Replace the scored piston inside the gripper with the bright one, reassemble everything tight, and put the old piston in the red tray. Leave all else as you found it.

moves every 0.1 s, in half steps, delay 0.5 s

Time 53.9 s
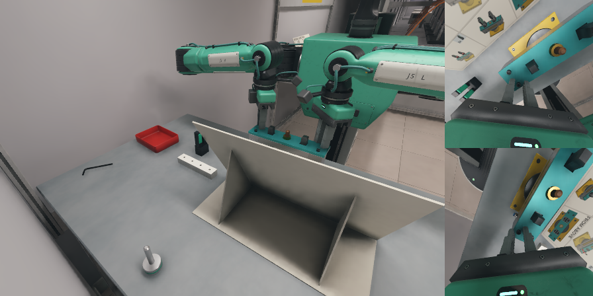C534 R532586409500600500490500401019e470546475 L571588380500600501501499600019e642532320

R502500501502614501500 L503500502499614502500
R502498501502616501500 L502498501499614502500
R503498500500616500500 L503498500498614499500
R503498500499614502500e502484504 L503498500498614499500e495516496
R503498502499614502500 L502500501499614502500
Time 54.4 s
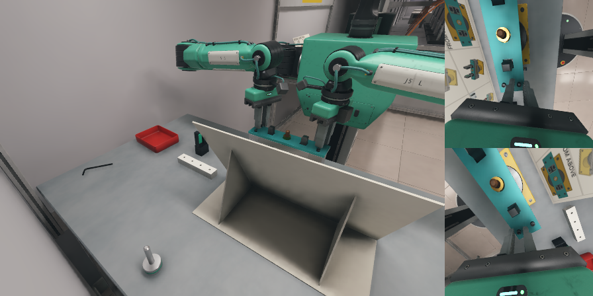C534 R532586409500600500409500458019e470542476 L571588380500600501587499549019e642538319

R503498502500614500500 L502498501499616502500
R502498501500616500500e502486504 L502498501500616500500e497516498
R502498501500616500500 L502500501500614500500
R502498501499616502500 L502500501500616500500
R502498501500614500500e503486502 L504498501500614500500
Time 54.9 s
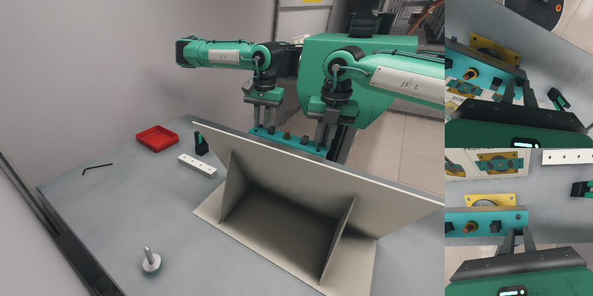C534 R532586409500600500419500558019e470539477 L571587380500600500586500450019e640542319

R503498500500588500500 L503498500500588500500
R502498501500546500500 L502500501500546500500
hold
L502498501
R504498501499498502481 L502498501500498500481
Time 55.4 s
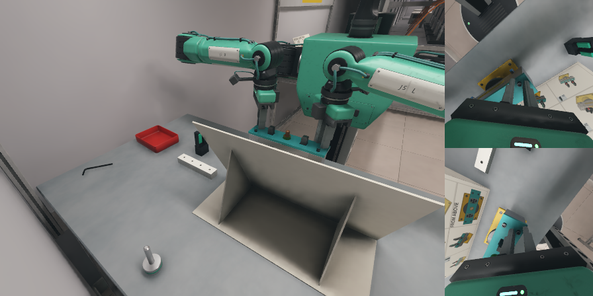C534 R532586409500600500510500599019e471535478 L571588380500600500499500400019e640546318

hold
hold
hold
hold
hold
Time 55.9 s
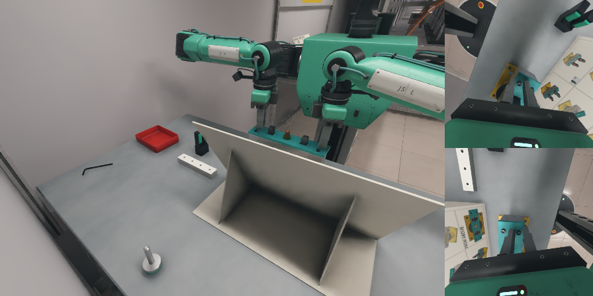C534 R532586409500600500540500592015e471534478 L571588380500600500469500405017e639548318

R504498501501454498500 L503498502499454502500e503490500
R504498501501406498500 L503498502499408502500
R504498501500386500500 L503498502502388501500
R503498502500384500500 L503498502502384501500e504484501
R503498502501384498500 L503498502500384500500
R503498502501382498500e498516496 L503498502500384500500
R505498504501384498500 L502496504502386501500
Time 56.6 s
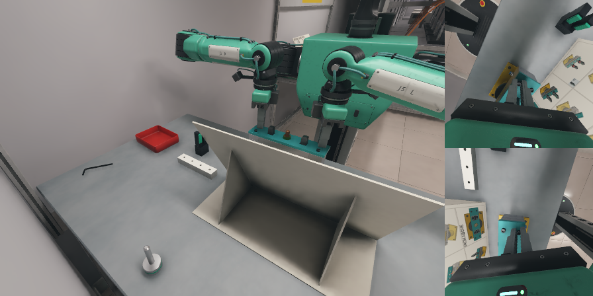C534 R532586409500600500529500596008e471534478 L571588380500600500481500402008e639547318

R505498504500384500500 L502496504502386501500e504484501
R502496504500384500500 L502496504500384500500
R502496504501384498500e500510497 L502496504500384500500
R502496504501384498500 L501496506502386501500
R502496504500384500500 L501496506502386501500e507478500
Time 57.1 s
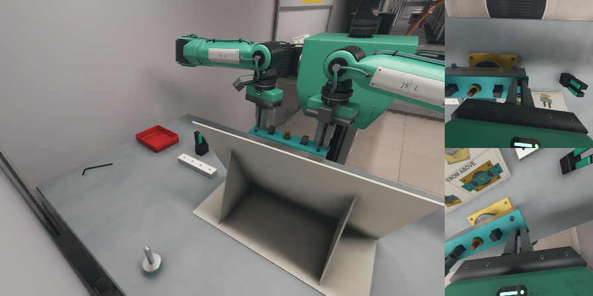C534 R532586409500600500432500573008e470538477 L571588379500600500575500434008e640543318

R502496504500386500500 L499496504502384501500
R502496504500386500500 L499496504502384501500
R500496503500384500500 L499496504502384501500
R500496503500384500500e500510497 L499496504502386501500e506478502
R500496503500386500500 L498496503502386501500
